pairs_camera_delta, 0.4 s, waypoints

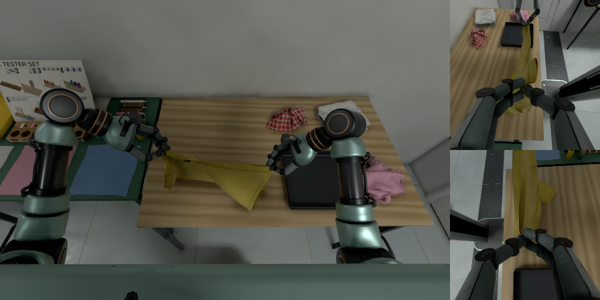R 148 47 659, -55 45 70, -1 -84 54, 0, tips 0 -5 142, 12 5 144, -12 7 145. L -170 3 578, 68 39 63, 1 85 -53, 0, tips 0 5 142, 12 -8 145, -12 -7 145. Base. Head 0 57. Camera 1648, 0 -54 -84

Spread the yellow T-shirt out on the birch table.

R: position x=+0 y=-18 z=-61 rotation rx=-0.1 ry=-6.5 rz=+4.3 thumb thumb_x=+0 thumb_y=+19 thumb_z=-12 index index_x=+0 index_y=-14 index_z=-8 middle middle_x=+0 middle_y=-17 middle_z=-8 | L: position x=+1 y=-21 z=-60 rotation rx=-0.1 ry=+6.4 rz=-4.2 thumb thumb_x=+0 thumb_y=-19 thumb_z=-11 index index_x=+0 index_y=+18 index_z=-8 middle middle_x=+0 middle_y=+16 middle_z=-8 | base forward=-1 left=+0 turn_left=+0.0
